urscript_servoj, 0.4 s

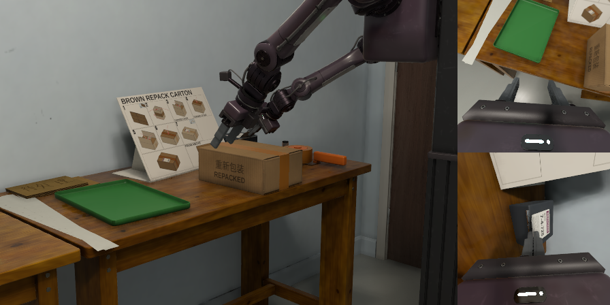R joints 50 34 -83 59 -4 -34 3, 708 -274 97, 75 -15 -64, 63 -13 77, 0. L joints 64 110 -106 127 -15 -18 89, 372 421 213, 57 -1 -82, -1 -100 0, 60. Torso joints 836. Base. Camera -504 1735 520, 54 -82 -21, -84 -55 0
servoj([0.8730, 0.5905, -1.4399, 1.0279, -0.0734, -0.5938, 0.0535]) # right
rq_move(255) # right
servoj([1.1255, 1.9182, -1.8437, 2.2178, -0.2683, -0.3182, 1.5573]) # left
rq_move(116) # left
set_torso([0.836])
set_base([0.000, 0.000, 0.0000])

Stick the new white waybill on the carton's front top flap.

servoj([0.8722, 0.6804, -1.4138, 1.1979, -0.1117, -0.6736, 0.0655]) # right
set_base([0.000, 0.000, -0.0002])
